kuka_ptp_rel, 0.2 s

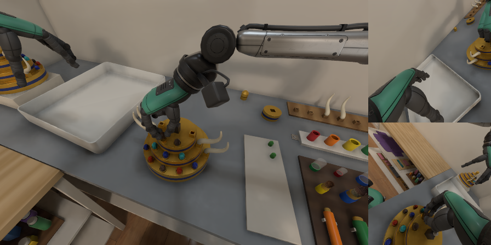R joints 122 38 -100 111 116 -51 -21, 438 31 127, 0 0 -100, 3 100 0, 4, tips 15 37 124, 24 57 126, 6 56 125, -10 43 56, -22 42 51. L joints 124 71 -89 96 106 -72 -12, 563 303 223, 0 0 -100, -79 61 0, 96, tips 15 12 123, 21 -106 124, 4 -106 125, -13 -107 122, -28 -104 102. Torso joints 146. Base. Head -3 31. Camera 201 -4 404, 70 -4 -72, -5 -100 1

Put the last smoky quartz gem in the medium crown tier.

R: PTP_REL {A1 -0.49, A2 0.03, A3 -0.31, A4 0.13, A5 -0.58, A6 0.45, A7 -0.04}
R: GRIP(0.0)
